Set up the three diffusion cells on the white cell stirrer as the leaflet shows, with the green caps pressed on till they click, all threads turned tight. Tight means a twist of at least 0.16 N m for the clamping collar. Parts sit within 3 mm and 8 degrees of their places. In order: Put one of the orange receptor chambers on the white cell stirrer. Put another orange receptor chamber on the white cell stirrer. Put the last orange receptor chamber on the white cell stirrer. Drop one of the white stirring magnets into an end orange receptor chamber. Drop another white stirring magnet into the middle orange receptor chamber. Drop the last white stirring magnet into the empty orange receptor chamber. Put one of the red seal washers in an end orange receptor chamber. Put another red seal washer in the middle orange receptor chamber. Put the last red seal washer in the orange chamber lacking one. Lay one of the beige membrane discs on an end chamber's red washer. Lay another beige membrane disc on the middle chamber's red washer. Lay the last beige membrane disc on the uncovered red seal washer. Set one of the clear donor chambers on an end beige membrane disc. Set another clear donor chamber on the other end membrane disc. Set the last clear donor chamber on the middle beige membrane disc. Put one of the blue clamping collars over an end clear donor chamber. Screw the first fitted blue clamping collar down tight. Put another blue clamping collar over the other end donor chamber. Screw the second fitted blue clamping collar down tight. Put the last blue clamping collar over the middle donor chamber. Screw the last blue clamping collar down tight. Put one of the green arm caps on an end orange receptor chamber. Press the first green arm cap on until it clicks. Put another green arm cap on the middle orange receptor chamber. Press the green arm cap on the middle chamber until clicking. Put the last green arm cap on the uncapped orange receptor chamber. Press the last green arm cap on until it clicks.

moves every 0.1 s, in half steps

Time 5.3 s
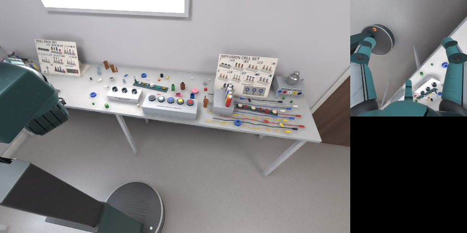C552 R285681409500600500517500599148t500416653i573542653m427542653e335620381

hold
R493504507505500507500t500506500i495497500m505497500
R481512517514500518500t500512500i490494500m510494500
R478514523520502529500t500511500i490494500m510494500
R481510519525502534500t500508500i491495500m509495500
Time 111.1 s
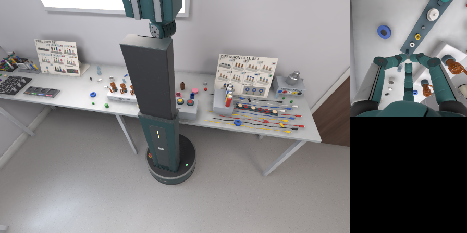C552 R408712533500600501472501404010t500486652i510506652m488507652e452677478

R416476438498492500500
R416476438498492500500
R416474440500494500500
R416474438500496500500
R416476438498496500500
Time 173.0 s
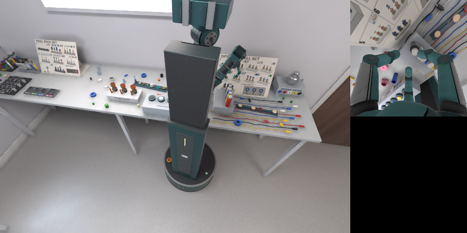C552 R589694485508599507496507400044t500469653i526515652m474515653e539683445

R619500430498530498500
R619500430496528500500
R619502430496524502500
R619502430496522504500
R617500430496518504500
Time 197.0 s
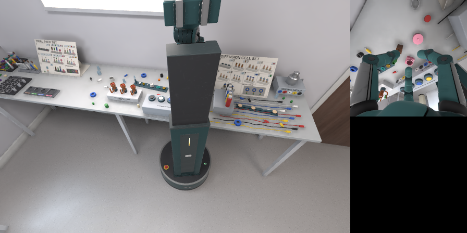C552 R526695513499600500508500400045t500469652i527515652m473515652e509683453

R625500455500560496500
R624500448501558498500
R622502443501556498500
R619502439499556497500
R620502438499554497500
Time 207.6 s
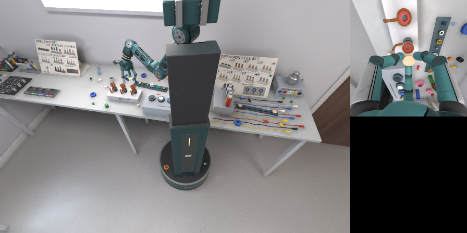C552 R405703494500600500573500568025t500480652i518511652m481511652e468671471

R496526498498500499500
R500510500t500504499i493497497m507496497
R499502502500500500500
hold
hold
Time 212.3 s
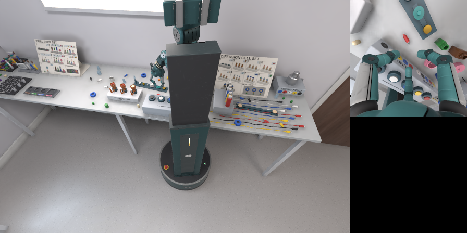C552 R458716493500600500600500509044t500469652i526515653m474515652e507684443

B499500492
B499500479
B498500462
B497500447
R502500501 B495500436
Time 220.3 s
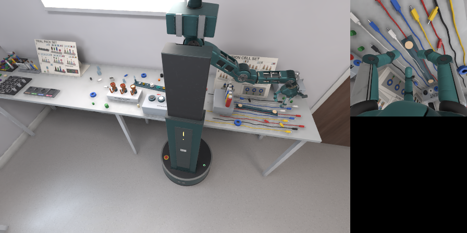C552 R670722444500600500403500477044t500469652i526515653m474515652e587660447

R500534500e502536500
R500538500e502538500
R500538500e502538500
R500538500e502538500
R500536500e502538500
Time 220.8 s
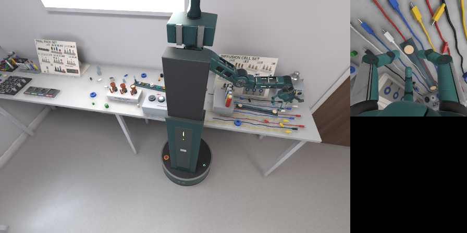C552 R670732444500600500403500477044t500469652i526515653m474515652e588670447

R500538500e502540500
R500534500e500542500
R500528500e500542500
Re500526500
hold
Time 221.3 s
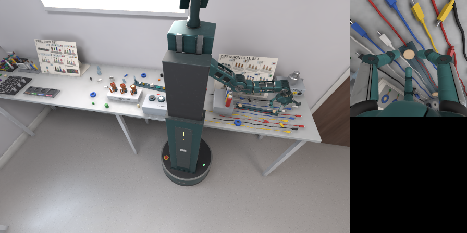C552 R671738444500600500403500477044t500469652i526515653m474515652e587679447

hold
hold
hold
R498518502500502502500
R498532504
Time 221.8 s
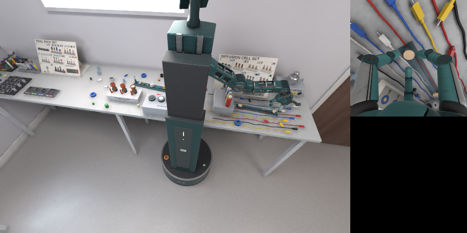C552 R670740444499600500403499477044t500469652i526515653m474515652e588679447

R498536504498502500500
R500528502
R498518500
hold
hold
hold
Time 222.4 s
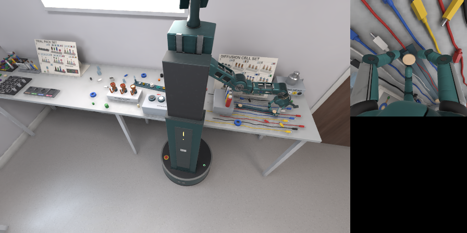C552 R670745444500600499402500478044t500469652i526515653m474515652e588679448

R502500502t500505500i495497500m504498500
hold
R502498502t500505500i495497500
Rt500505500i495497500m504498500
Rt500505500i495497500m504498500
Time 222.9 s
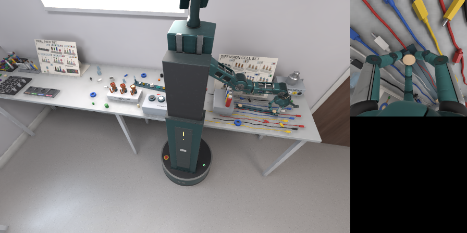C552 R670745445500600499402500478033t500475652i520512653m478513652e588678448

R500500500t500505500i495497500m504498500
Rt500505500i495497500m504498500
Rt500502499i497498498m502499499
Rt500505498i493496496m507496497
Rt500505497i492496495
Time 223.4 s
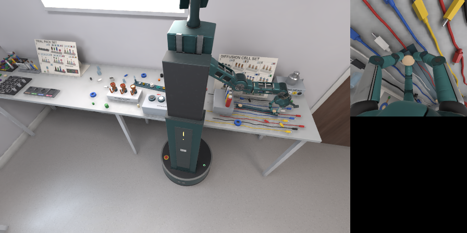C552 R671745445500600499402500478026t500479653i517510652m480511652e588678448

Ri493496497
hold
hold
R500496500
R500488500e502484498
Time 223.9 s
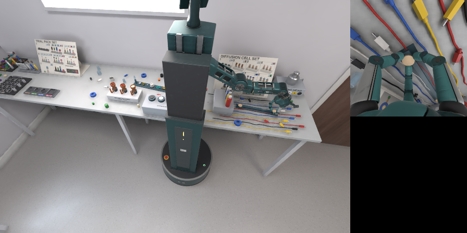C552 R671745445500600499402500478026t500479652i517510652m480511652e588678448

R500474500e502470498
R500458500e502456498
R498448500e500454500
R498440500e498454500
R500444500e500454500
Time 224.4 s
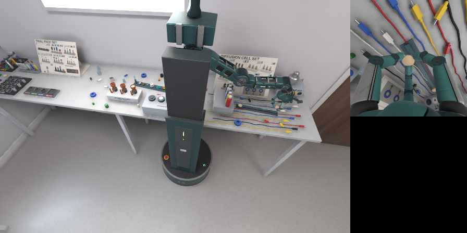C552 R671732445500600499402500478026t500479652i517510652m480511652e588668448

R500452500e502454500
R500456500e502454500
R498456500e500454500
R498454500e500452500
R500454500e502452500
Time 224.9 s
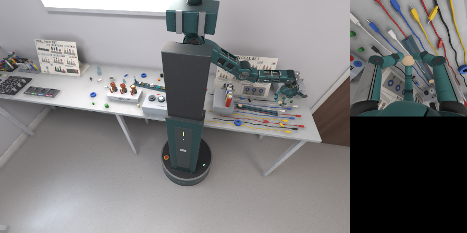C552 R671720445500600499402500478026t500479652i517510652m480511652e588656448

R500454500e502454500
R500454500e500454500
R498460500e502452500
R500470500e502452500
R500482500e502468500
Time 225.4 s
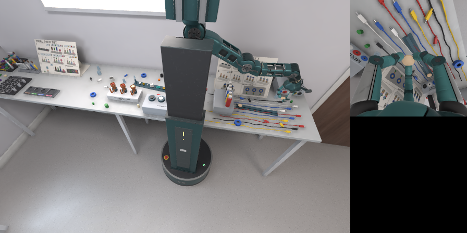C552 R671710444500600499402500478026t500479652i517510652m480511652e588644448

Re502490500
hold
hold
Ri493497497m507495496
hold
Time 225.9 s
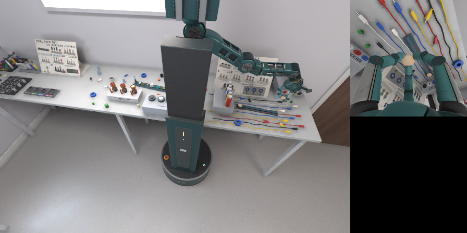C552 R671710445500600499402500478025t500479652i517510652m481511652e588643448

B497500502
B486500507
B472500514
B457499519
R497496490502500500500 B446499524
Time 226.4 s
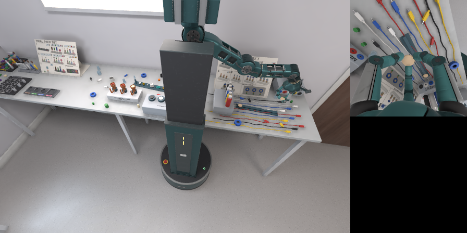C552 R668710441500600499404499473025t500479652i517510652m481511652e586643441

B439499527
B437499528
R500500502 B440499529
B446499528
R501502506 B456499523
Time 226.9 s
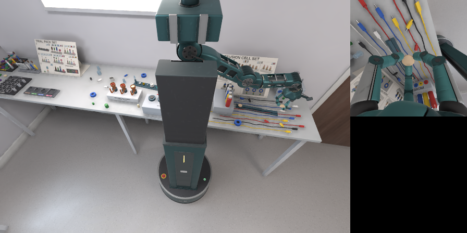C552 R661710425500600500407500464025t500479652i517510652m481511652e580643418

Ri493497497m506496497 B469500516
R501500502 B485500507
hold
hold
hold
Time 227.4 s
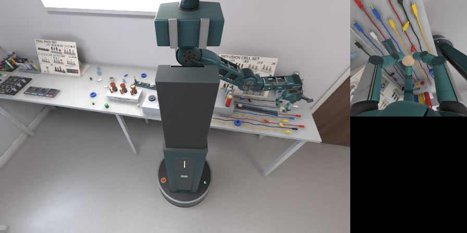C552 R660710423500600499408500462025t500479652i517510652m481511651e579643412

hold
hold
hold
hold
hold
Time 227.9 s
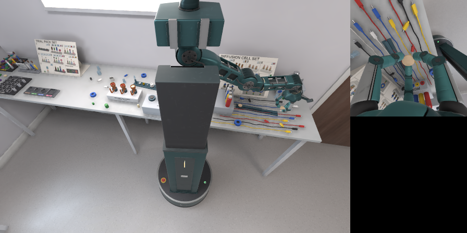C552 R660710422500600500408500462025t500479652i517510652m481511651e579642412

hold
hold
R496498514494488498500
R492496529487474494500
R490496547481462493500
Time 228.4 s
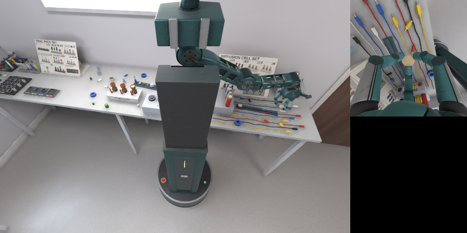C552 R659710426503600494413499451025t500479652i517510652m481511651e578644414

R487494557477456492500
R487490565474450489500
R483488570473444487500
R481484572473442485500
R479482573473442485500
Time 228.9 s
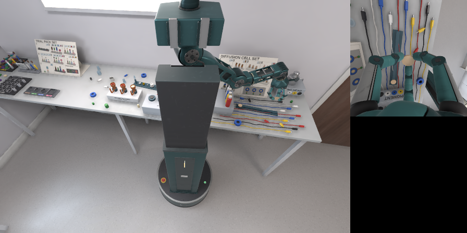C552 R656706443521595476444491417025t500479652i517510652m481511651e571651424

R476480574473442485500
R473478578474442483500i493497497m506495498
R471476579474442483500
R466476580474442483500
R464472581474442481500
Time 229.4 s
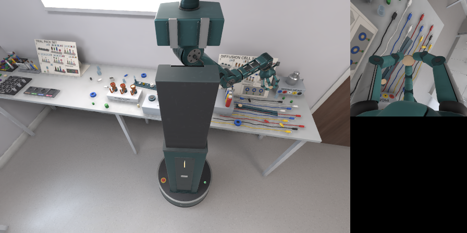C552 R650700464550582473490474404026t500479652i517510652m480511652e561658433

R458472580477444479500
R454470581477444479500
R447470581477442479500
R443468582477442479500
R437466583477442477500
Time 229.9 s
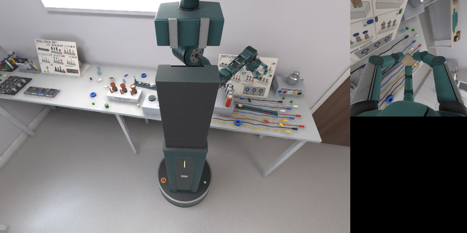C552 R637691485574566490530453417026t500479652i517510652m481511652e550664439

R431466581479442476500
R426468578479442476500i493497497m506495497
R420468576479442476500
R416468575481442476500
R410470573481442476500
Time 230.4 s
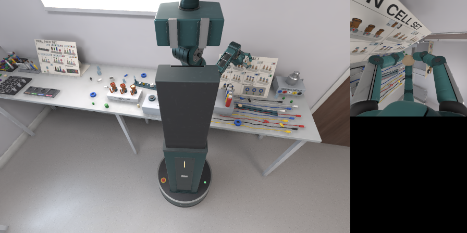C552 R617682507584549522553431450025t500479652i517510652m481511652e538670441

R408470573484444475500i493497497m506495497
R402472571484442473500i494497497m506495497
R397474568484442473500m506495497
R394476563484442473500m506495497
R393476561486442474500m506495497
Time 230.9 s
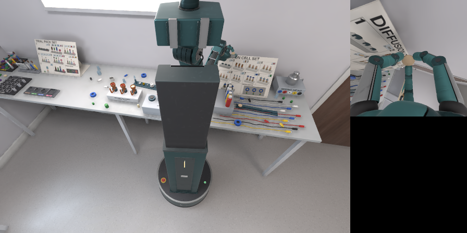C552 R591675525574535558550414489025t500479652i517510652m481511652e528673442

R390480558486442474500m506495497
R386482555488444474500m506495497
R383486550489444472500m506495497
R382488545491442473500m506495497
R382490541491442473500m506495497
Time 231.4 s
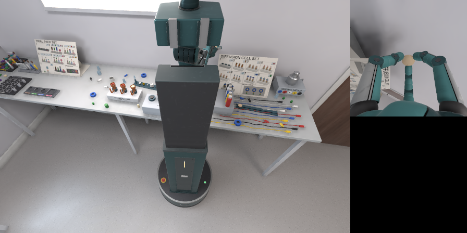C552 R560671539544528585525405518025t500479652i517510652m481511652e520675442

R379492536491444473500m506495497
R378494532491444473500m506495497
R377498527493444473500m506495497
R376500523495442472500m506495497
R375502519495442472500m506495497
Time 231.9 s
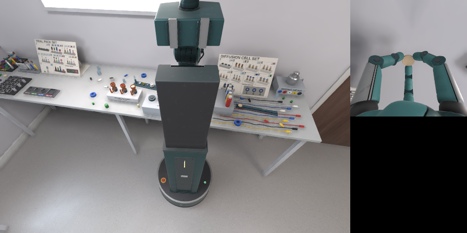C552 R527670547505528596488405529025t500479652i517510652m481511652e513675444

R375504512495442472500m506495497
R374508508496442470500m506495497
R375510504498442470500m506495497
R373512502498440470500i494497498m506495497
R375514496498440470500i494497498m506495497
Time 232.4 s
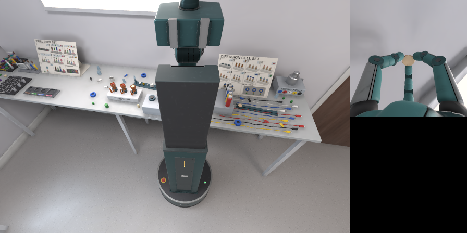C552 R493673548464536586451414515026t500479652i517510652m481511652e506674446

R378516490500442469500m506495497
R381518487500442469500m506495497
R382520483500440469500m506495497
R385522480502440469500m506495497
R396522479503446472500i493497497m506495497
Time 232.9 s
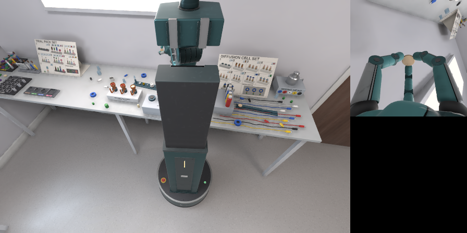C552 R461679543437550560429431483026t500479652i517510653m481511652e498672450

R434514484503466482500i493497497m506495497
Ri493497497m506495497
R501500498500498500500i493497497m506495497
Ri494497497m506495497
R496502499501496498500i494497497m506495497
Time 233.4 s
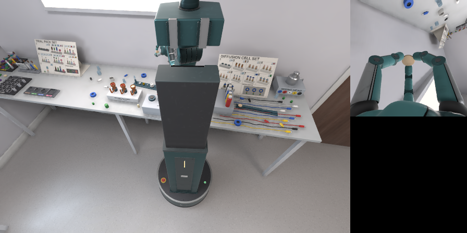C552 R456680542434552554428435474025t500479652i517510652m481511652e495671451

R457510489501476488500i494497497m506495497
R419520478504456476500m506495497
R398524471506444470500m506495497
R399528467506442469500m506495497
R406526463508442469500m506495497
